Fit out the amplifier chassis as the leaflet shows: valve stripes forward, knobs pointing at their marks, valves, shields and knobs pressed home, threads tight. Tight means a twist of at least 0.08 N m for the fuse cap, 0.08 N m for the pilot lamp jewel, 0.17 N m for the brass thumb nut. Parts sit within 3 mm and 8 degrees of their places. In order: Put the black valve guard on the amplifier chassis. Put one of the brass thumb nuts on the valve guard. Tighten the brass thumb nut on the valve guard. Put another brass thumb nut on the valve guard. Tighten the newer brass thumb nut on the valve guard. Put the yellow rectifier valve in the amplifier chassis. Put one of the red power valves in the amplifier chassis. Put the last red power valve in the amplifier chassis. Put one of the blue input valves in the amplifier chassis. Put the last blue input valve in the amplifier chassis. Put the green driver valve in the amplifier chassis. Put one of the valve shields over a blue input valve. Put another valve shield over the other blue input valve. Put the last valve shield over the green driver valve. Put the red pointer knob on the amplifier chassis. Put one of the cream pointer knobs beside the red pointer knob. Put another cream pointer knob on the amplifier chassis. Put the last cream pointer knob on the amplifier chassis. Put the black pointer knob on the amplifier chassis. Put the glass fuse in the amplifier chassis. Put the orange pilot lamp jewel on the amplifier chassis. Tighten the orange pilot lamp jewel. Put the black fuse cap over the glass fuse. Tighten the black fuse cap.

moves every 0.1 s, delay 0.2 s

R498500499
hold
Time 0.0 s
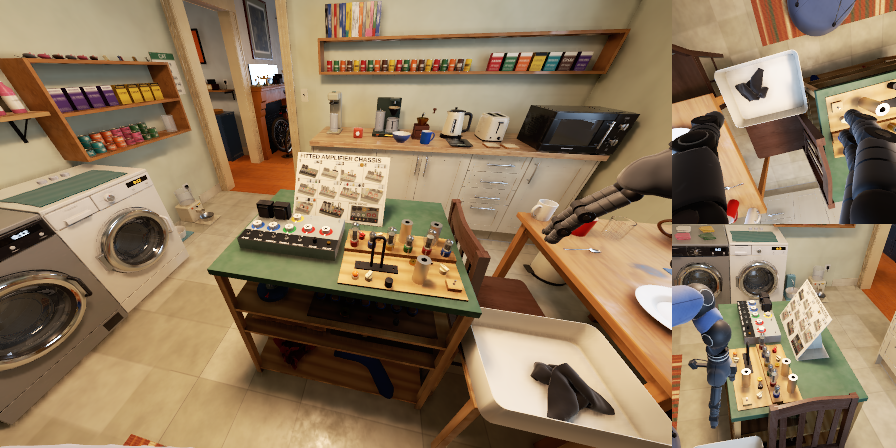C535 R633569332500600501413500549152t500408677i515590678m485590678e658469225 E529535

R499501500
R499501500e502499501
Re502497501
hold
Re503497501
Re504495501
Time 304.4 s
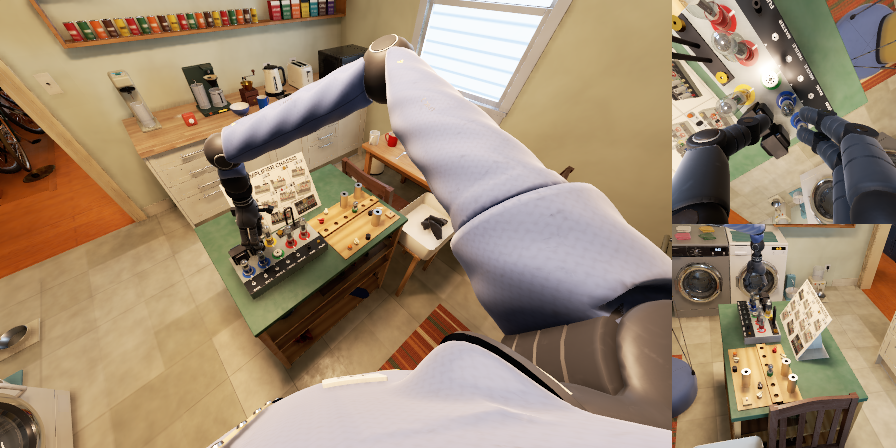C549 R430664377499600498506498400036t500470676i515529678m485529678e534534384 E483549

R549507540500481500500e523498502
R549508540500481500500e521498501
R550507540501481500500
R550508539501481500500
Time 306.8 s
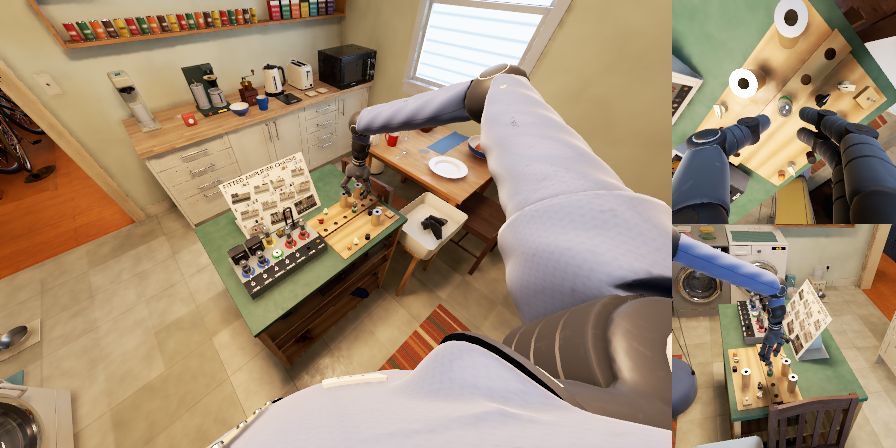C549 R526684458500600499599500483036t500470676i515529678m485529678e594548382 E483549

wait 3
R501504499
R501509499501500500500
R501517499
R502523499
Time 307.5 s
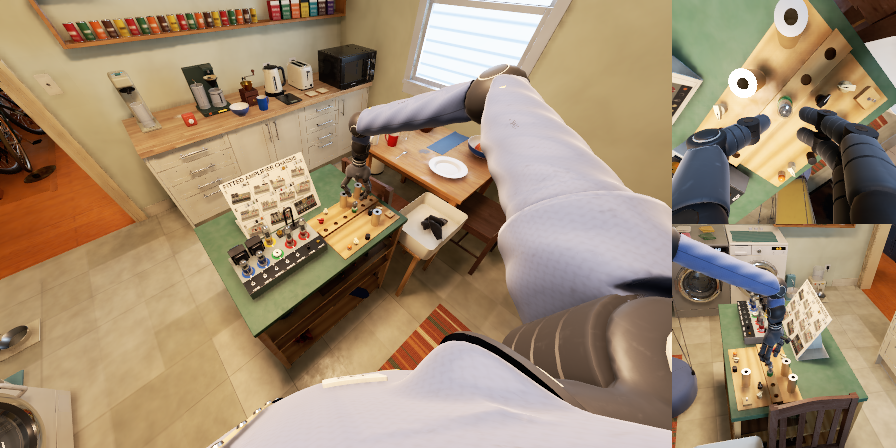C549 R526685458500600500599500483036t500470676i515529678m485529678e594548382 E483549

R502525498
R501523498
R501519499
R502515499
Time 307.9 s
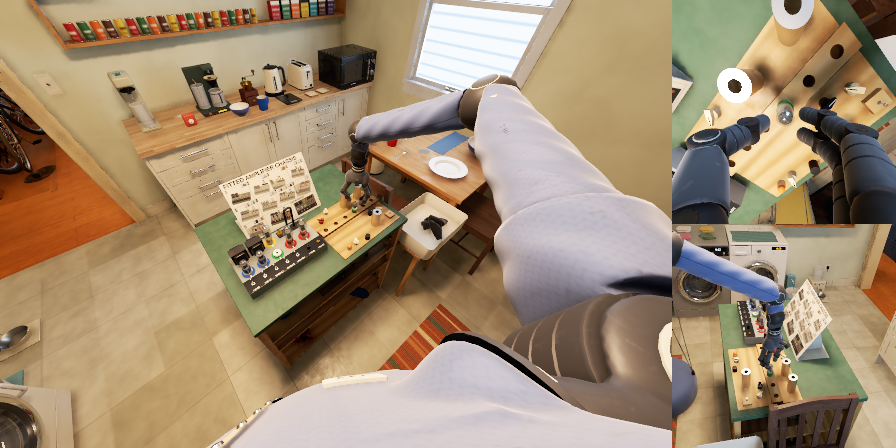C549 R526693458500600500599500483036t500470676i515529678m485529678e592553383 E483549

R502510499
R502507498
hold
hold
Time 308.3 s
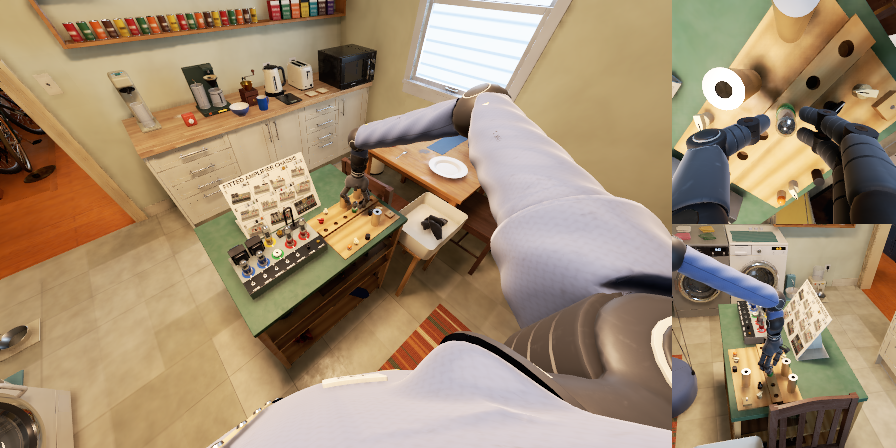C549 R526699458500600500599500483036t500470676i515529678m485529678e591557383 E483549

hold
Rt500505500i500495500m500495500
hold
Rt500505500i500495500
Rt500505500i500495500m500495500
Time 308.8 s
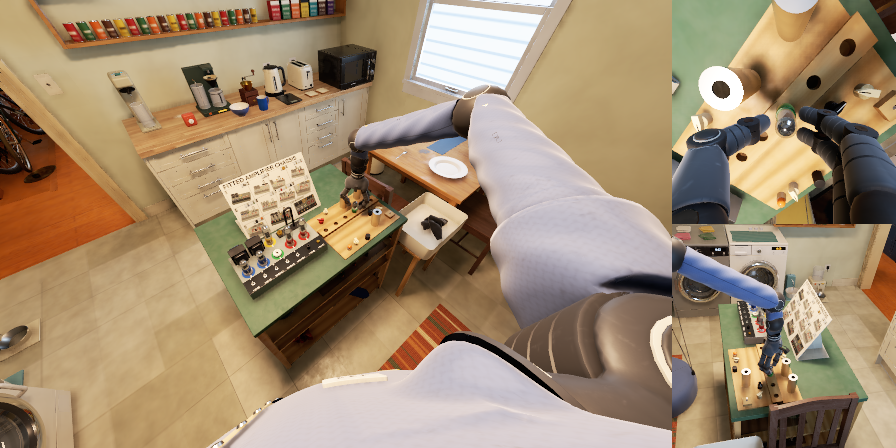C549 R526700458500600501599500483034t500471676i515528678m485528678e591557383 E483549

Rt500504500i500495500
Rt500505500i500495500m500495500
Rt500499500i500494500m500495500
Rt500501500i500499500m500499500
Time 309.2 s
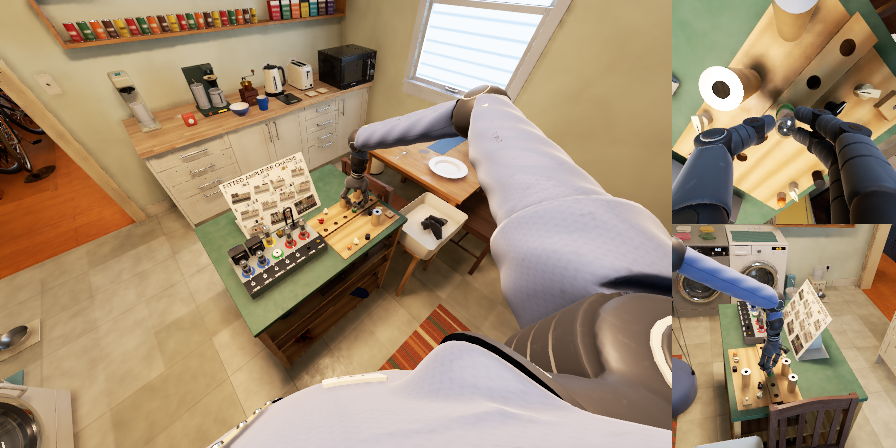C549 R526700458500600501599500483021t500478676i515521678m485522678e591557383 E483549

Rt500512495i500491496m500492497
Rt500525490i500484493m500485494
Rt500531484i500476489m500478490
Rt500529485
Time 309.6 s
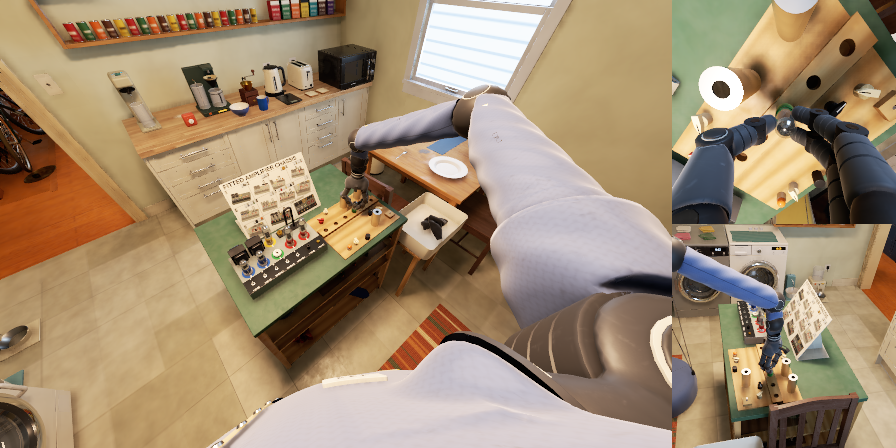C549 R526700458500600501599500483017t500480676i515519678m485519678e591557383 E483549

R502497499t500529485i500475489m500477490
R502491499t500528486
R501480499
R501466499
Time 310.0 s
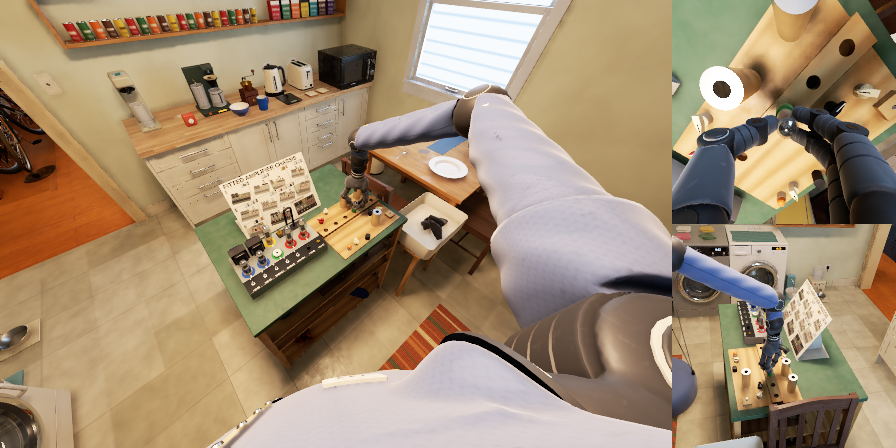C549 R526699458500600501599500483015t500482675i515519678m485518677e591557383 E483549

R499453498
R496444494
R487446486
R474454476
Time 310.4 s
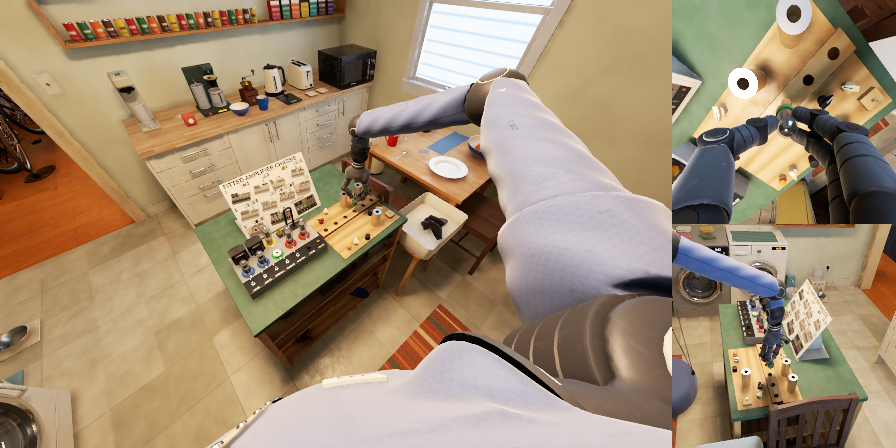C549 R525683457500600501599501483015t500482675i515519678m485518677e595549382 E483549

R462467467
R456478462e465489508
R454484459
R454485459
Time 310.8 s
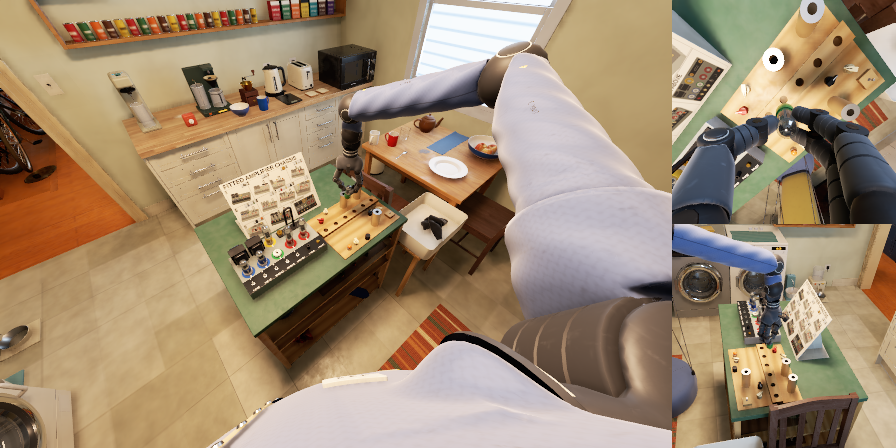C549 R512665447499600502598501483015t500482675i515519678m485518677e597538381 E483549

R455485459
R454485459499499500500
R454485459
R454485459e453496507
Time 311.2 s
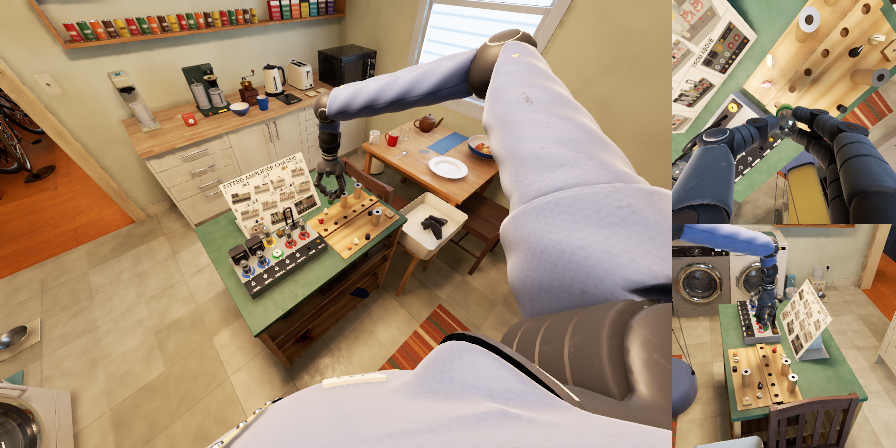C549 R493659430500600501599500483015t500482675i515519678m485518677e589534382 E483549

R454485459e452495506
R454484459e451497505
R454484460e446486502
R454485459e443481500
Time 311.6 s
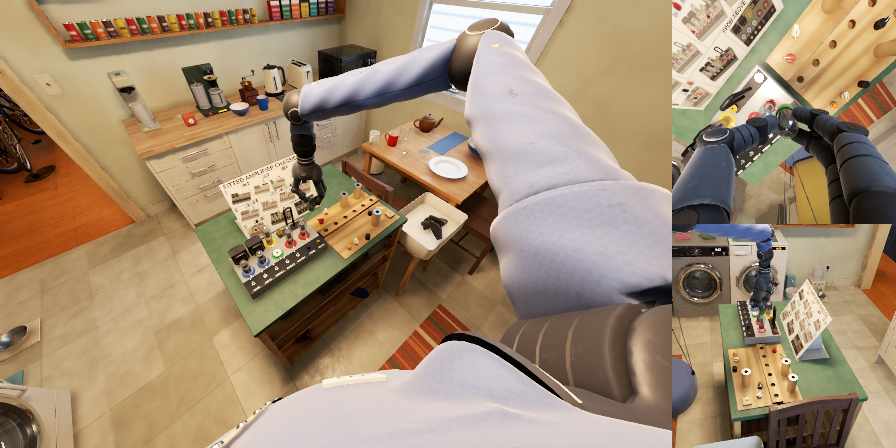C549 R473652413500600501599500484015t500482675i515519678m485518677e577530384 E483549

R454484460e443486499
R455486459e446496499
R458498462e447506499
R463518466e448517500
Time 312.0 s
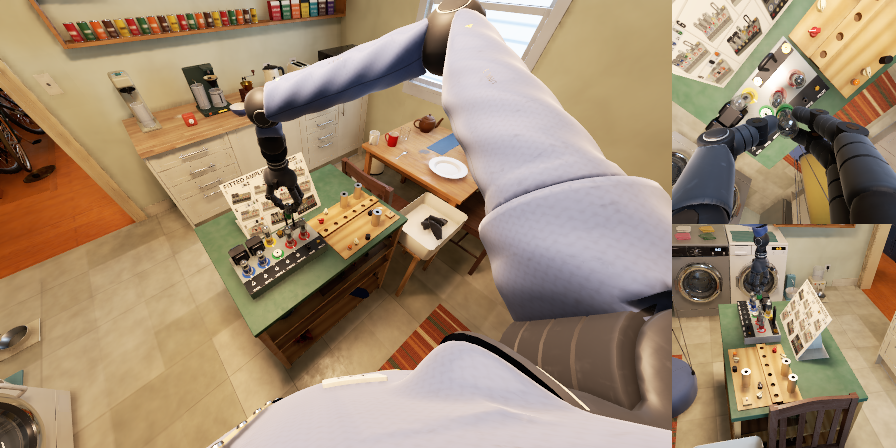C549 R453646396500600501599500484015t500482675i515519678m485518677e560522384 E483549

R474539475
R488552487
R498555496
R502550499
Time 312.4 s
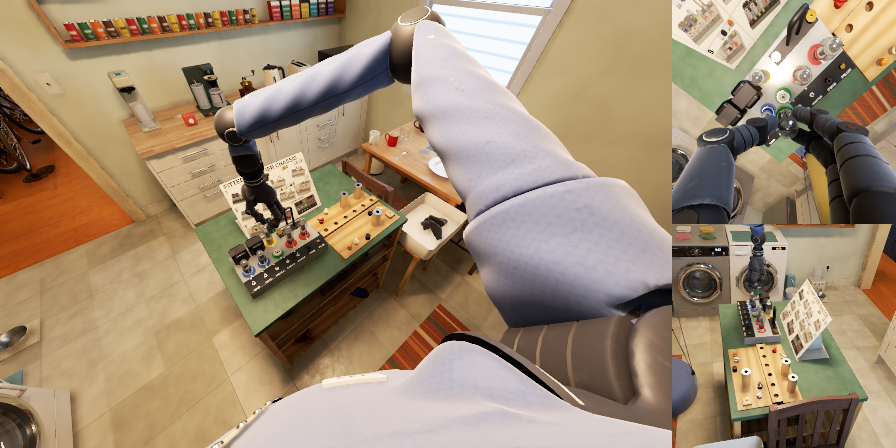C549 R439655384500600501599500484015t500482675i515519678m485518677e544526384 E483549

R503542500500500501500
R502533499
R502524498
R502516499
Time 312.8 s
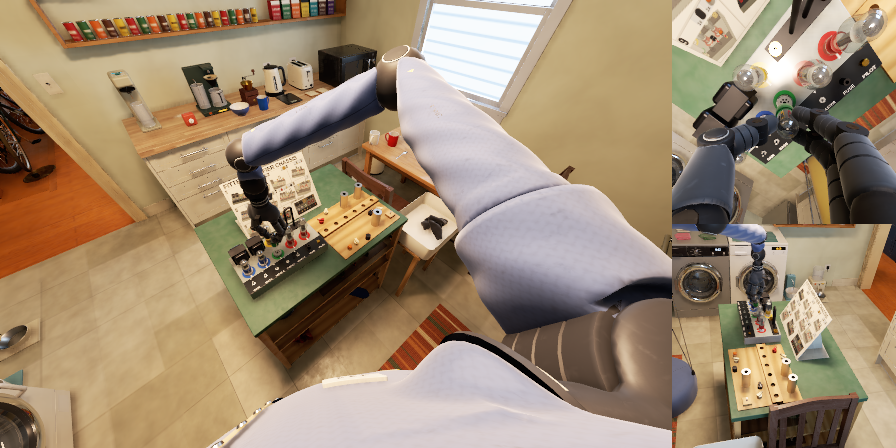C549 R439675384500600500599500484015t500482675i515519678m485518677e540540385 E483549

R502509500
hold
hold
hold
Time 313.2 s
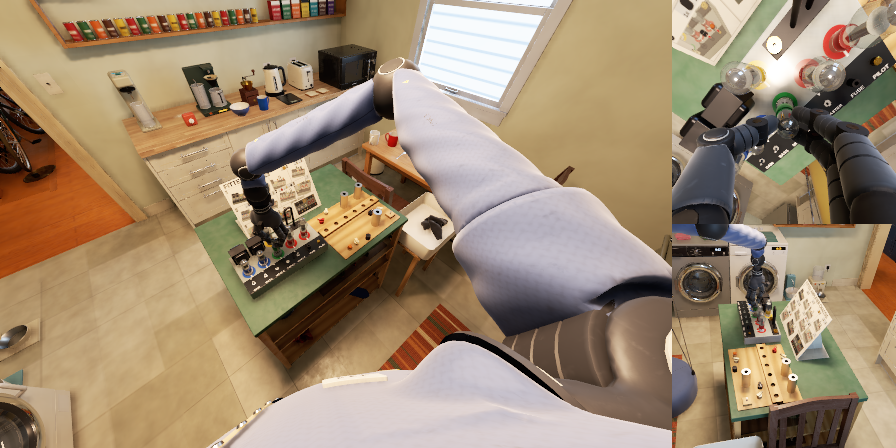C549 R439681384500600500599500484015t500482675i515519678m485518677e539546385 E483549

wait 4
R501502499
R500504498500500499500t500527487i500474488
R500505498500500498500e476505496
R500505498501500497500
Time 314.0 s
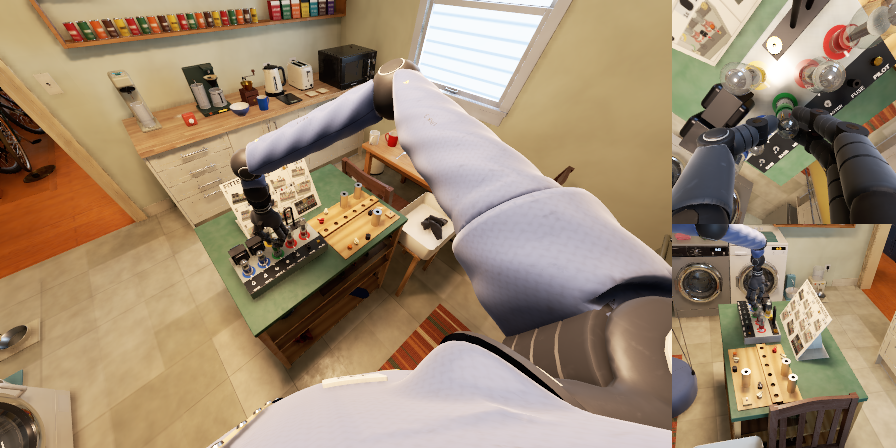C549 R439681384500600500599500484015t500482675i515519678m485518677e539546385 E483549

R500505499
R500505499500500499500
R502506500
R502506500
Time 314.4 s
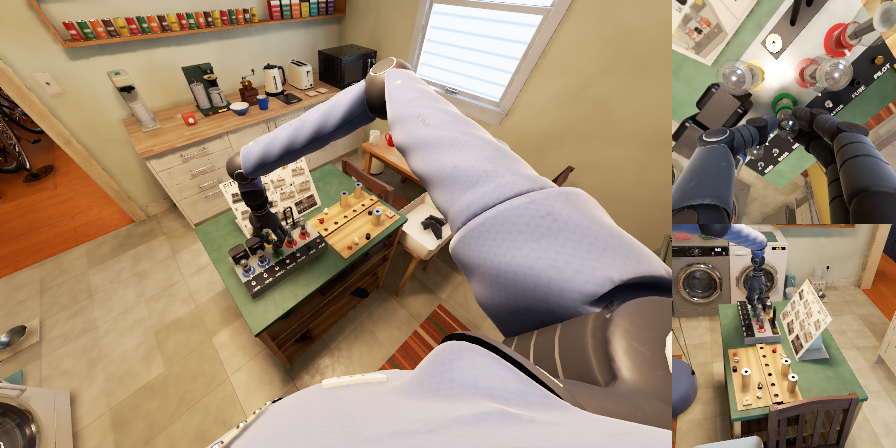C549 R438683384503600501599497484015t500482675i515519678m485518677e535545385 E483549

R502506499
R501505498
R501505498
R502506499
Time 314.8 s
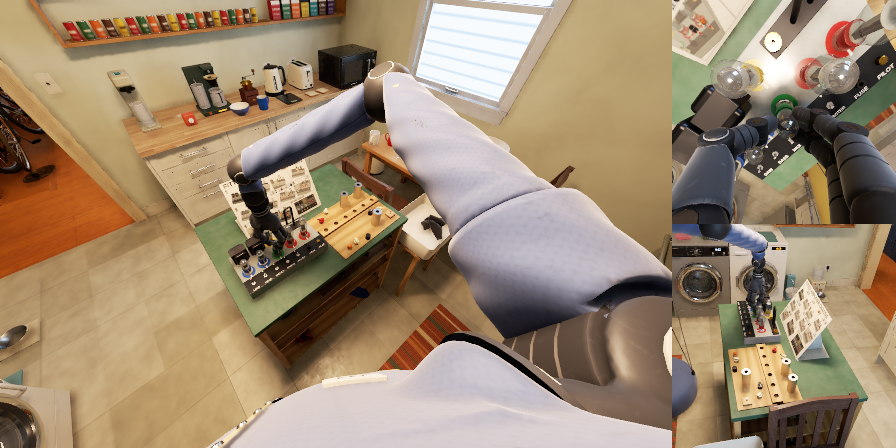C549 R438685384503600500599497484015t500482675i515519678m485518677e534547385 E483549

R502505499
hold
hold
R502503499
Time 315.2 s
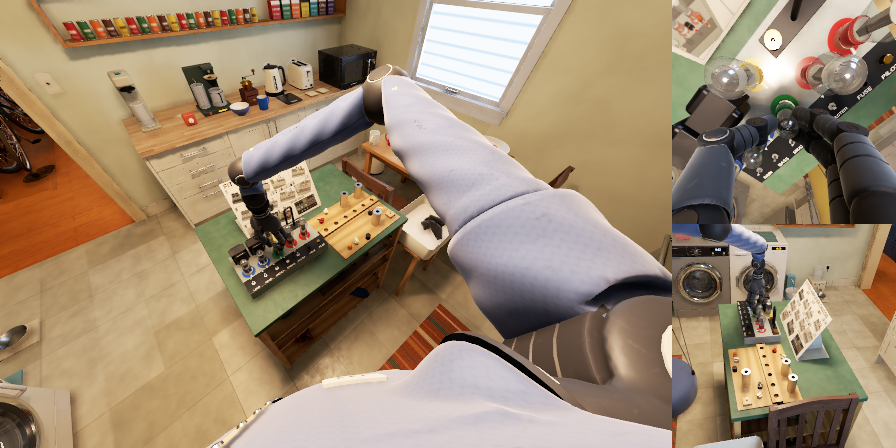C549 R438687384503600500599497484015t500482675i515519678m485518677e534548385 E483549

R502507499
R502508499
R502510499
R502512499
R502513499t500528486i500476490
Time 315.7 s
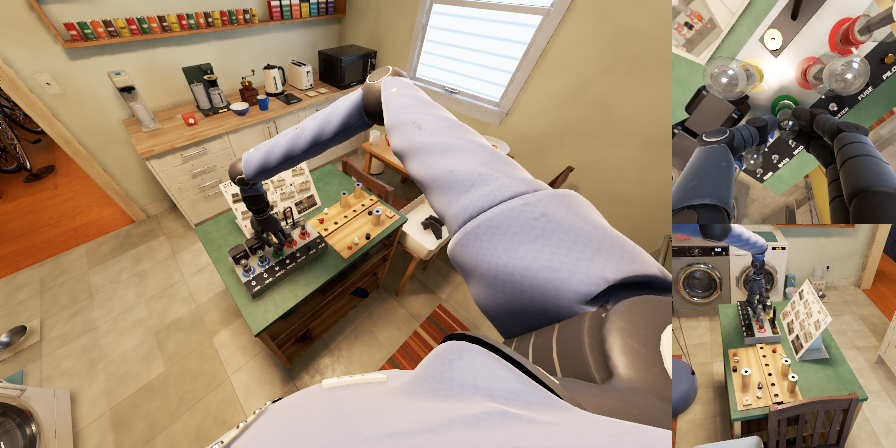C549 R438688384503600501599497484014t500482675i515519678m485518677e534549385 E483549

hold
R502511499
R502507499
R502504498
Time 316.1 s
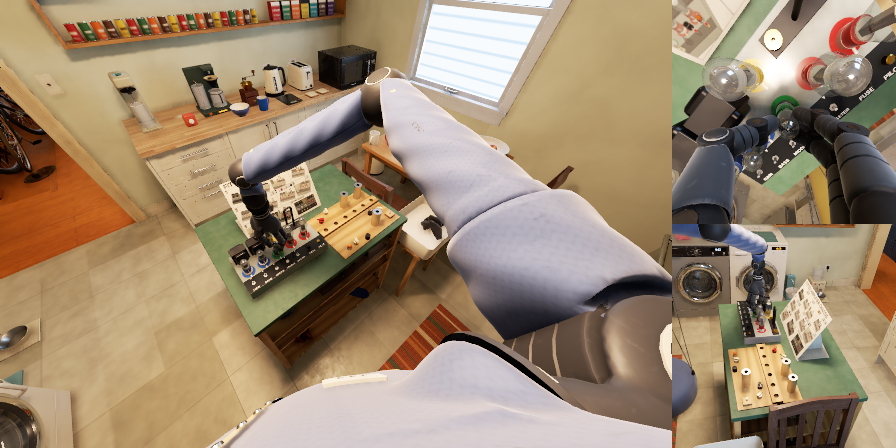C549 R438688385503600501599497484014t500482675i515519677m485518677e533550385 E483549

R502501498
R502499499
R502498499
hold
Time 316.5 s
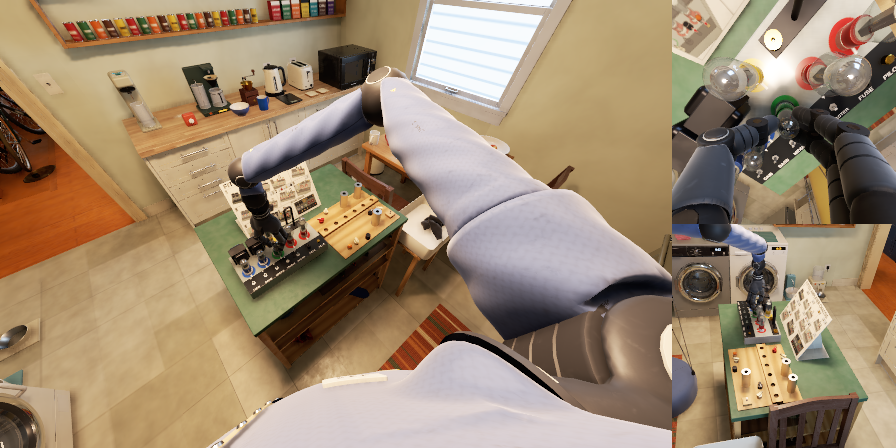C549 R438688384504600500599497484014t500482675i515519678m485518677e533549385 E483549

hold
Rt500515494i500487496m500488496
Rt500501500i500499500m500499500
Rt500499500i500501500m500501500
Rt500498499i500502499m500502499
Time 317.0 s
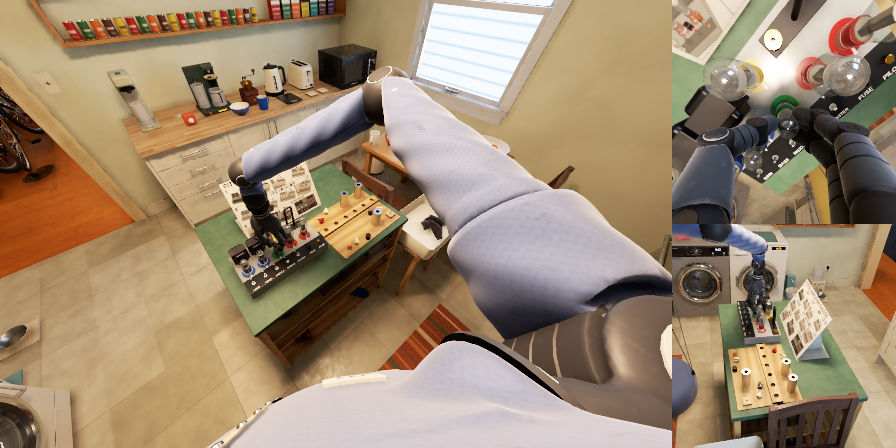C549 R438687384503600500599497484015t500481675i515520678m485519678e534549385 E483549

R502500499t500497499i500503499m500503499
Rt500492500i500508500m500508500
Rt500484501i500515500m500517500
Rt500487501i500512500m500513501
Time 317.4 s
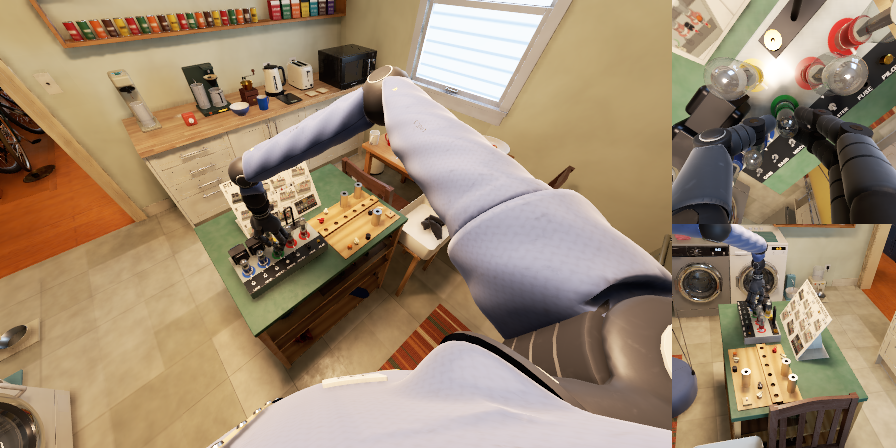C549 R438687384503600501599497484023t500478675i515523678m485522677e534549385 E483549

Ri500507500
Ri500502500m500501500
R501497499
R501491499
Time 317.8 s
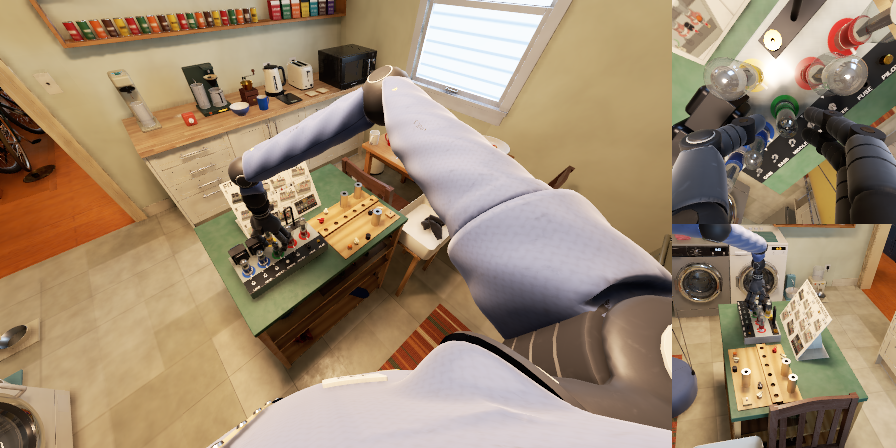C549 R438687384503600500599497484050t500464676i515536678m485536678e534549385 E483549

R502478499
R502464498
R506452501500501500500e498473498
R513445505500504500500e506467498
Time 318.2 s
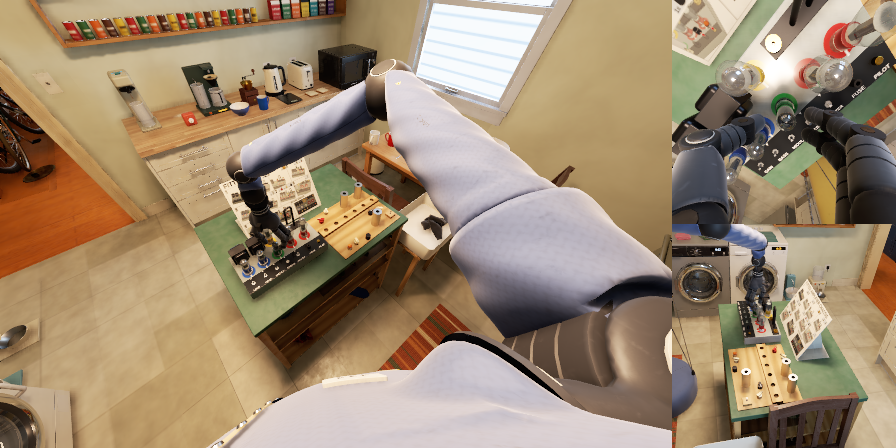C549 R439681384503600501599497483050t500463676i515536678m485535678e535546385 E483549

R527454512500509500500
R544475520500514500500m500501500
R557495527500518500500
R561506529500520500500
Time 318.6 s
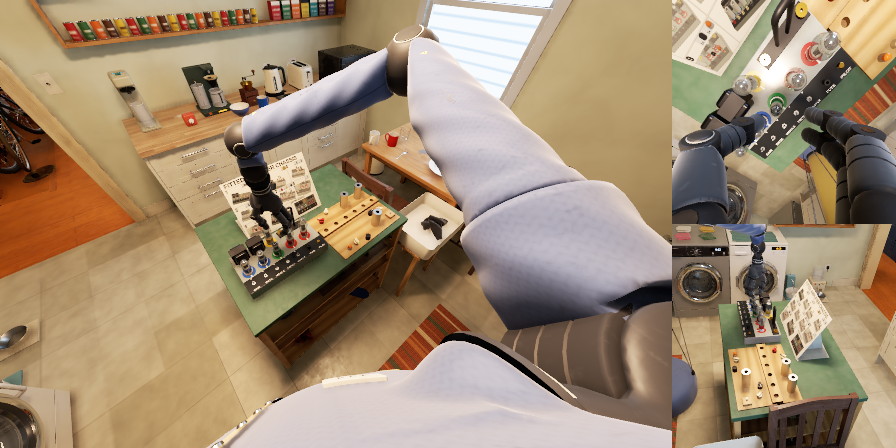C549 R446661388503600501597498475050t500463676i515536678m485535678e545532385 E483549

R561510528500520500500e539512501
R560511528500520500500e538510499
R559511528500520500500
R559511527501520500500
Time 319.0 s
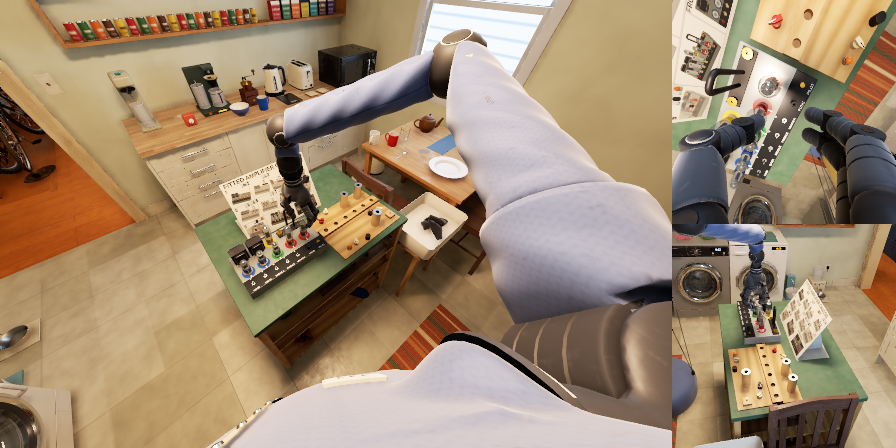C549 R470663399502600501586498449050t500463676i515536678m485536678e568534385 E483549

R560511527501520500500
R560511527501520500500
R560511528500520500500e529511494
R560511528500519500500e527508493
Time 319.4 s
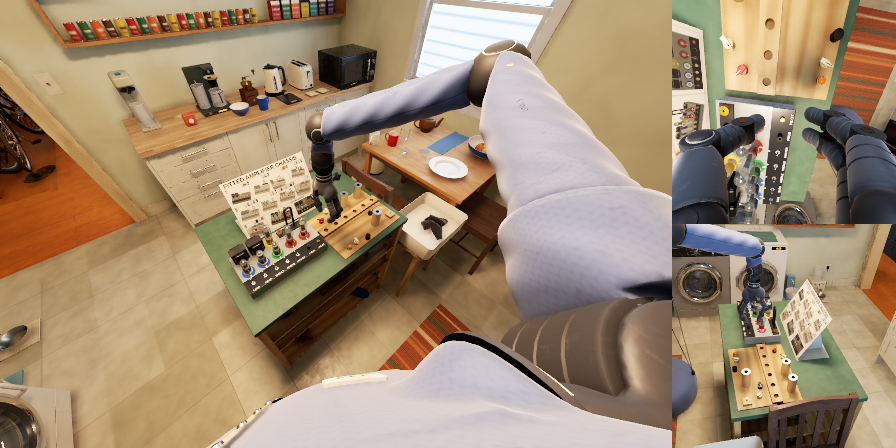C549 R494667411502600500567499426050t500463676i515536678m485536678e590538383 E483549

R559510528501519501500
R559511527501520500500
R560510528501520500500
R559511527501519500500e515511494
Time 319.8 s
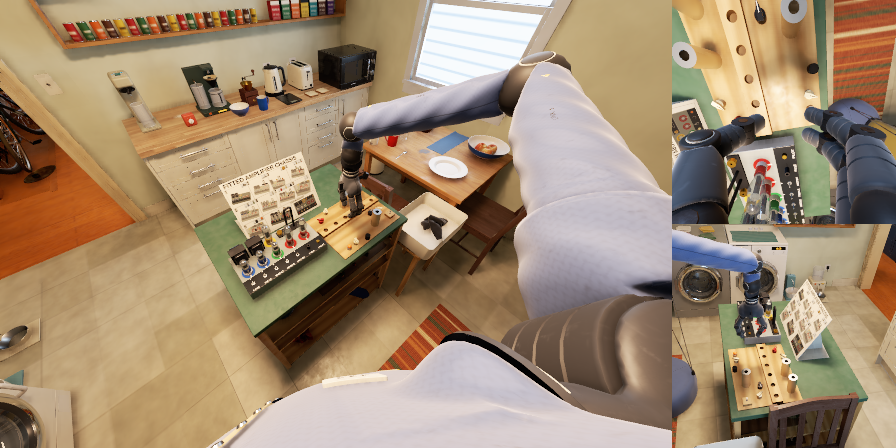C549 R519672424501600500543500410050t500463676i515536678m485536678e608541378 E483549

R555511525501518500500e512509495
R547510522500516500500e506510498
R538512517500513500500e500511501
R529513513501509500500
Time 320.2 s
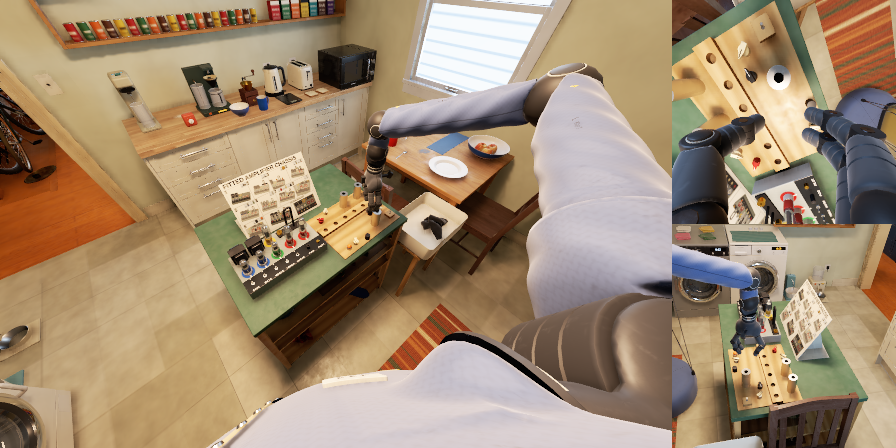C549 R541676435500600500517500401050t500463676i515536678m485536678e621545372 E483549

R519514508501506500500
R509512503
R503508500
hold
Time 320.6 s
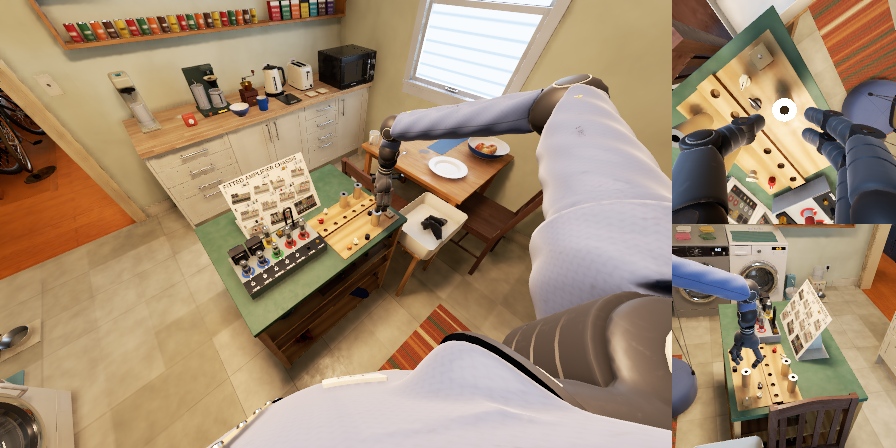C549 R552681440500600500505500400050t500463676i515536678m485536678e626549370 E483549

hold
hold
R502501499
hold
hold
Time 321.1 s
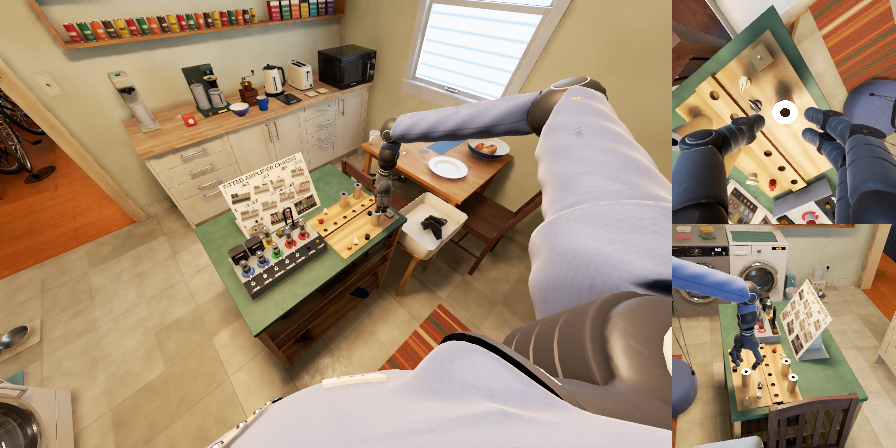C549 R552683440500600501505501400050t500463676i515536678m485536678e626550370 E483549

hold
R501504499
R501509499
R502516499
R502521499
R501522499500500500500
